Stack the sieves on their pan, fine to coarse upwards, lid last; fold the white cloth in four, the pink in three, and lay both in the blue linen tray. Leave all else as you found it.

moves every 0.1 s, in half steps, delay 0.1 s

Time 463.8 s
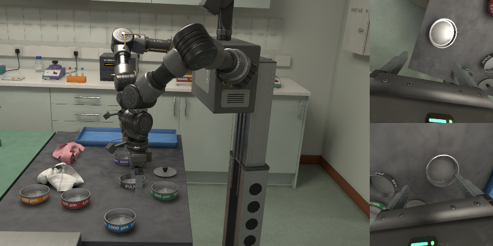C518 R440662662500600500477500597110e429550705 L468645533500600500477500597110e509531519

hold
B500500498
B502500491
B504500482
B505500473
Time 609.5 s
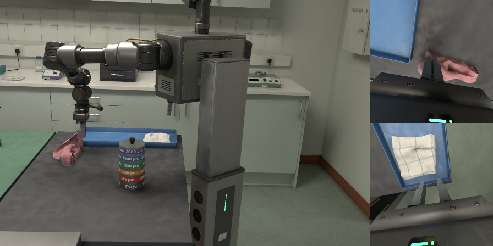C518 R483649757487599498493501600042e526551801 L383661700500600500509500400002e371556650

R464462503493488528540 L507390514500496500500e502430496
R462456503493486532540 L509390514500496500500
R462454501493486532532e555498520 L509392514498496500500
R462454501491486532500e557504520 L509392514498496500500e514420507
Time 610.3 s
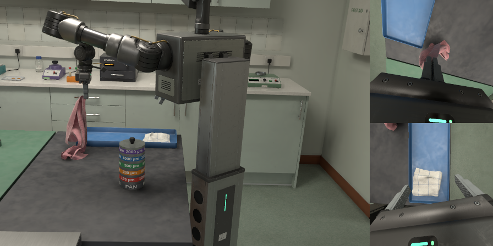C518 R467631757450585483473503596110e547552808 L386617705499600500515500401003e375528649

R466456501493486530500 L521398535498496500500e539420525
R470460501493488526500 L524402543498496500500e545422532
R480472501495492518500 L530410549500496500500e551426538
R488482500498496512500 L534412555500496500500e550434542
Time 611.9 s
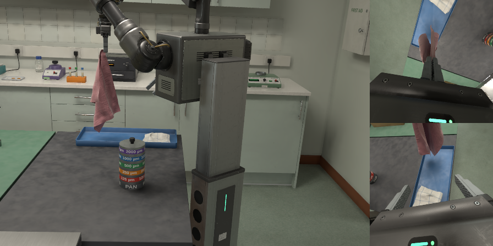C518 R458619758432567472462500592110e558558810 L404567735500600500522500403002e405490672

hold
hold
hold
hold
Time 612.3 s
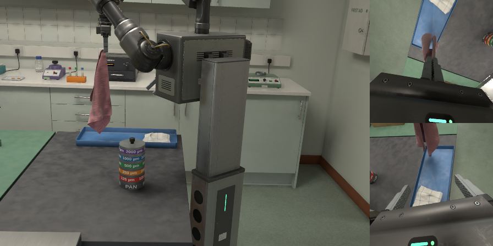C518 R458619758432567472462500592110e558558810 L404567735499600500522500403002e405490672

hold
hold
hold
hold
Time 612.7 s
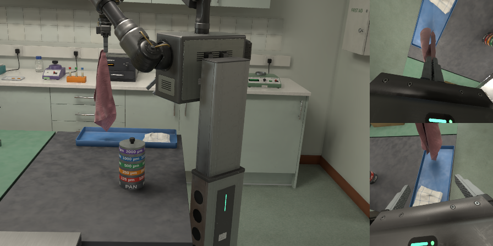C518 R458619758432567472462500592110e558558810 L404567735499600500522500403003e405490672

hold
hold
hold
hold
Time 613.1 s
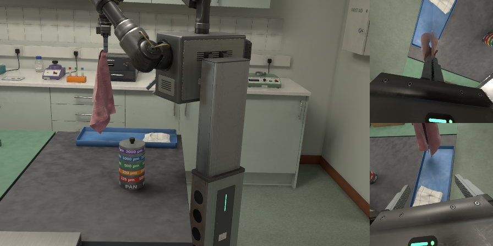C518 R458619758432567472462500592110e558558810 L404567735500600500522500403002e405490672

hold
hold
hold
hold
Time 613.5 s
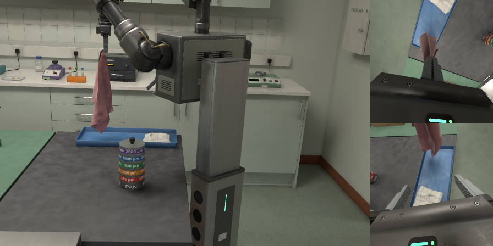C518 R458619758432567472462500592110e558558810 L404567735499600500522500403002e405490672

hold
hold
hold
hold
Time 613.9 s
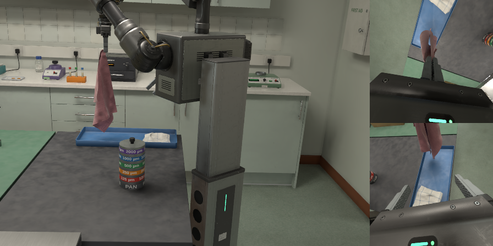C518 R458619758432567472462500592110e558558810 L404567735499600500522500403002e405490672

hold
hold
hold
hold
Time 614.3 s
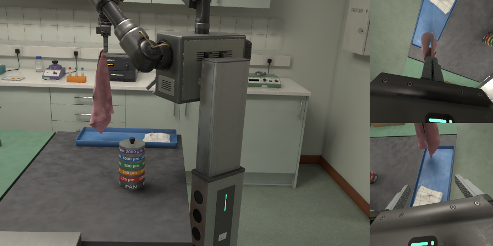C518 R458619758432567472462500592110e558558810 L404567735499600500522500403002e405490672

hold
hold
hold
hold
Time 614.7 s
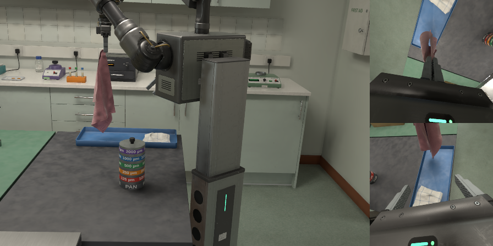C518 R458619758432567472461500592110e558558810 L404567735499600500522500403002e405490672

hold
hold
hold
hold
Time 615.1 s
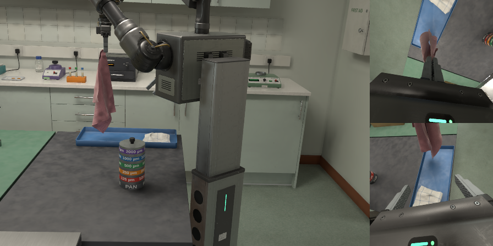C518 R458619758432567472462500592110e558558810 L404567735499600500522500403002e405490672

hold
hold
hold
hold
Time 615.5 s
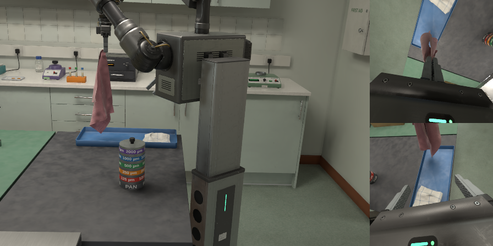C518 R458619758432567472462500592110e558558810 L404567735499600500522500403002e405490672

hold
hold
hold
hold
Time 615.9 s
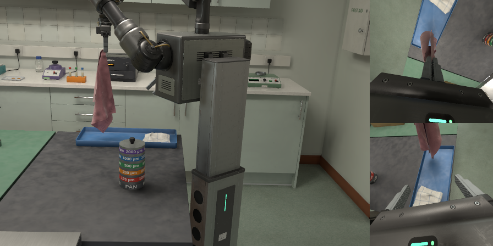C518 R458619758432567472462500592110e558558810 L404567735499600500522500403002e405490672

hold
hold
hold
hold
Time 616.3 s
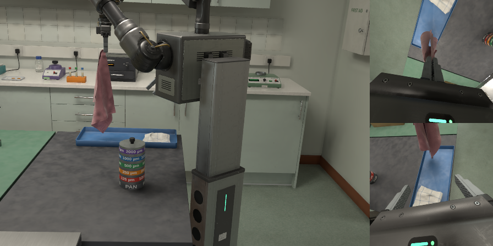C518 R458619758432567472462500592110e558558810 L404567735499600500522500403002e405490672

hold
hold
hold
hold
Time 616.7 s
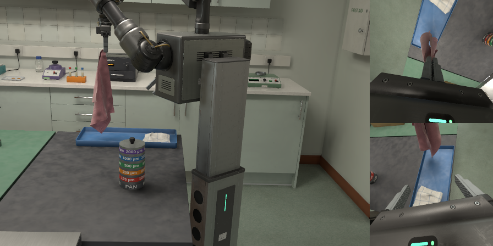C518 R458619758432567472462500592110e558558810 L404567735499600500522500403002e405490672

hold
hold
hold
hold
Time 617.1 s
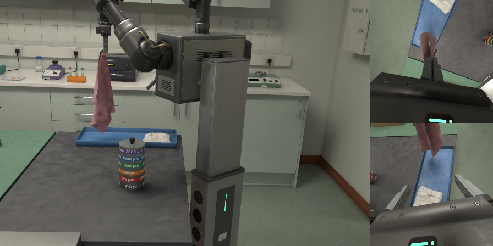C518 R458619758432567472462500592110e558558810 L404567735499600500522500403002e405490672

hold
hold
hold
hold
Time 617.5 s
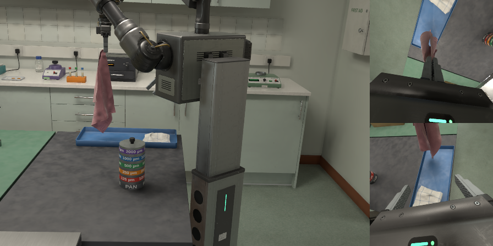C518 R458619758432567472462500592110e558558810 L404567735499600500522500403002e405490672

hold
hold
hold
hold
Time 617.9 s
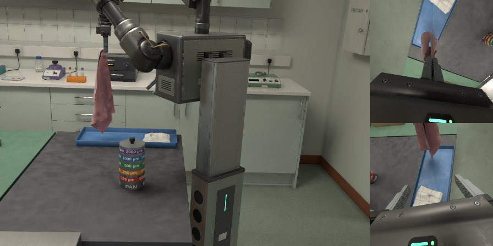C518 R458619758432567472462500592110e558558810 L404567735499600500522500403002e405490672

hold
hold
hold
hold
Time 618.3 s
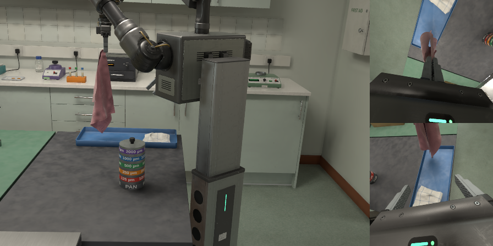C518 R458619758432567472462500592110e558558810 L404567735499600500522500403002e405490672

hold
hold
hold
hold
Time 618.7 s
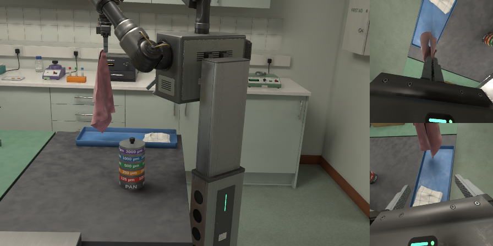C518 R458619758432567472462500592110e558558810 L404567735499600500522500403002e405490672

hold
hold
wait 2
L500498500500492500500
L500498500500484500500
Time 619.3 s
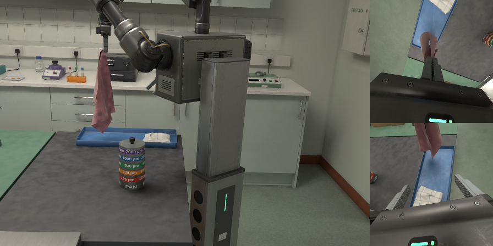C518 R458619758432567472462500592110e558558810 L404567735499600500523500403002e405490672

L500500500500470500500e506494498
R500500498500498502460 L500500498500458500500
R494500494498498504460 L500500498500444500500e500500498
R486500487496498506460 L500500500500432500500
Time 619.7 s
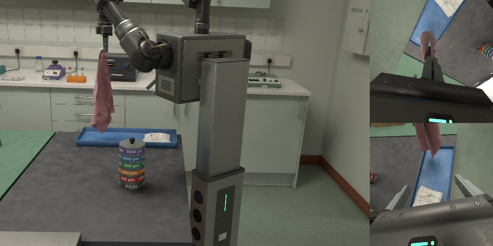C518 R458619758431567471461500592110e558559810 L404567735500600500547500412003e405490672

R471498475494496512500 L500498500500424500500e502498500
R459498464491492518460 L500500500500420500500
R448500454487490522460 L500500500500418500500e504496498
R440500446485490525466 L500500500500418500500e504496498
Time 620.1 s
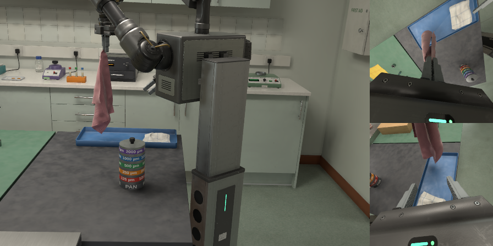C518 R451619752427558464457501590059e553568808 L404567735500600500588500453003e405490672

R436500446485490527500 L500500498500422500500
R438500446487488528500 L500500500500428500500e498502500
R444498450487490526500 L498500500500438500500e506494498
R454498458489492522500 L500498500500450500500
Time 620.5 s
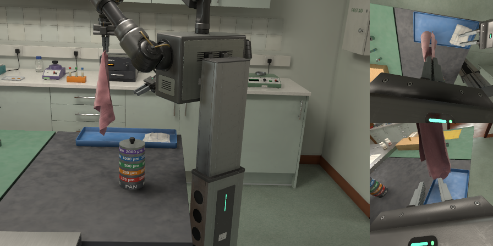C518 R437619740421538453449501586032e545582803 L404567735500600499600500507003e405490672

R469500471491494516500 L502498498500466500500
R483500483 L502500498500478500500
R492500492498500504500 L502500500500488500500
hold
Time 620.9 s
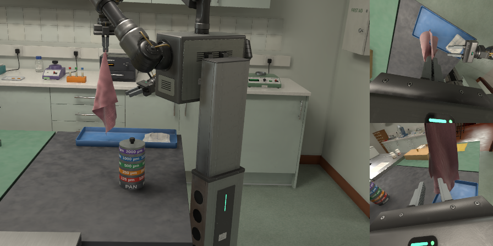C518 R431619734419528448446500584032e541588800 L404567735500600500595500531003e405491672

hold
hold
hold
hold
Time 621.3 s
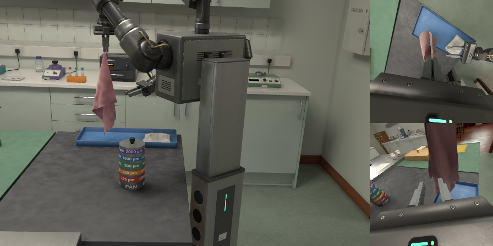C518 R431619734419528448446500584032e541588800 L404567735500600500595500531003e405491672

hold
hold
hold
hold
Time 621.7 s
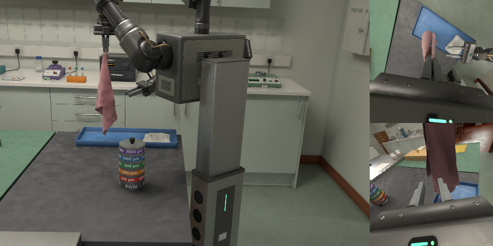C518 R431619734419528448446500584032e541588800 L404567735500600499595500531003e405491672

hold
hold
hold
hold
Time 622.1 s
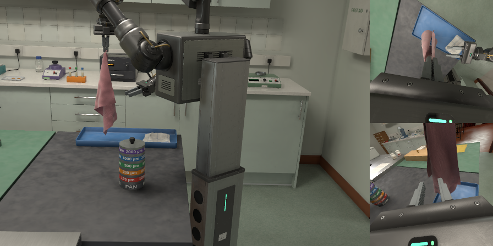C518 R431619734419528448446500584032e541588800 L404567735500600499595500531003e405491672

hold
hold
hold
hold
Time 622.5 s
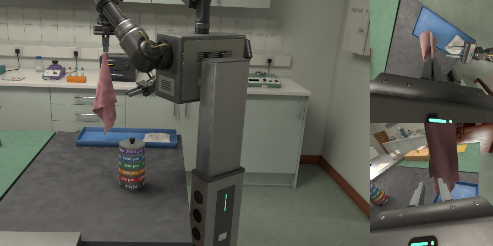C518 R431619734419528448446500584032e541588800 L404567735500600499595500531003e405491672

hold
hold
hold
hold
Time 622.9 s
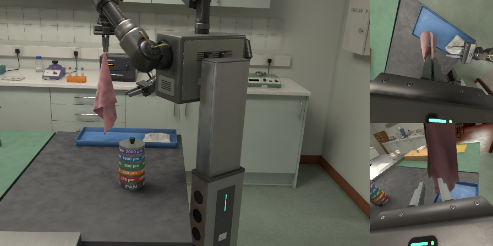C518 R431619734419528448446500584032e541588800 L404567735500600499595500531003e405491672

hold
hold
hold
hold
